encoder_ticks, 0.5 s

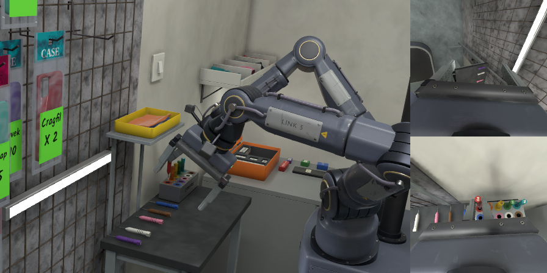R joints -9 46 3 94 -98 20 88, 654 -111 144, 69 6 -72, 8 -100 0, 14. L joints -59 -40 -58 111 -55 65 -80, 372 432 290, 50 -2 -87, 86 7 50, 110. Torso joints 507. Base. Camera -66 1416 713, 36 -89 -28, -91 -40 10
1948,2569,2077,3113,934,2275,3048,14,1375,1597,1389,3310,1424,2782,1135,110,507,0,0,2048

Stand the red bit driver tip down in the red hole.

1951,2587,2077,3115,878,2280,3108,12,1375,1597,1389,3310,1424,2782,1135,110,507,0,0,2048
